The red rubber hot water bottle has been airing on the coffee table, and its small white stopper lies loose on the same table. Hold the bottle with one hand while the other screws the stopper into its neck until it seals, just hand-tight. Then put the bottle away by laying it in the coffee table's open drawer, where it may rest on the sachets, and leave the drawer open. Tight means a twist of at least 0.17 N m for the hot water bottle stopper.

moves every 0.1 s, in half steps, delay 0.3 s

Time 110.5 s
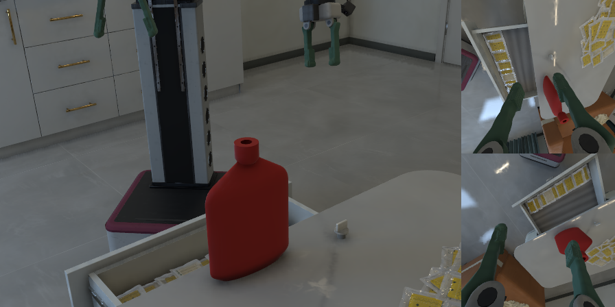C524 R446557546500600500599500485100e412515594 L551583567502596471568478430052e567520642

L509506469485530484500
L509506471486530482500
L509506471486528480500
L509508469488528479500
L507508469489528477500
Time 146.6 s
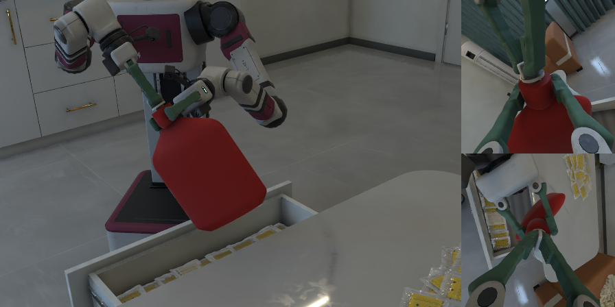C524 R459591537553582477509468406004e403577593 L462598531449510415433557547042e524627614

R500498502555584476500
R500498502557584476500
R500498502557584476500
R500498502555584476500
R499498504555584476500
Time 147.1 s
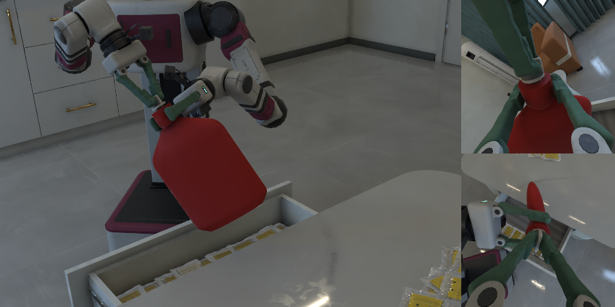C524 R459591537553582476434522428004e403577593 L462598531448510415433557547042e524627614

R499498504555584476500
R500500502557584476500
R500500502557584476500
R500498502555584476500
R501498504555584476500
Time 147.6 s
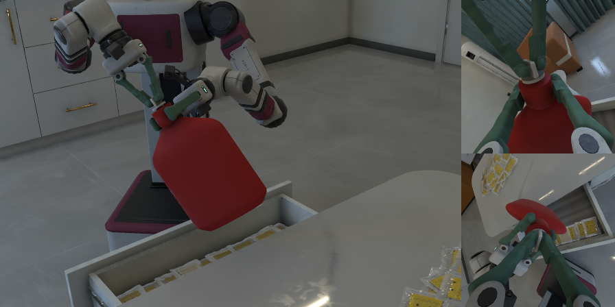C524 R459591536553582477419557515004e403577593 L462598531448510415433557547042e524627614

R501498504557582476500
R501498502557582476500
R500498502555584476500
R500498502555584476500
R501498502555584476500
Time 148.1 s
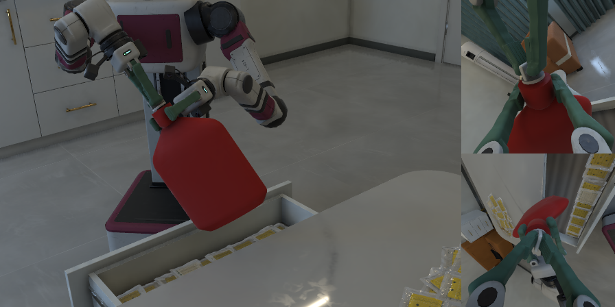C524 R459591537552582477477540589004e403577593 L462598531449510415433557547042e524627614

R501498502555584476500
R501498502551578477500
R500498502532548485500
R500498502512516494500
hold
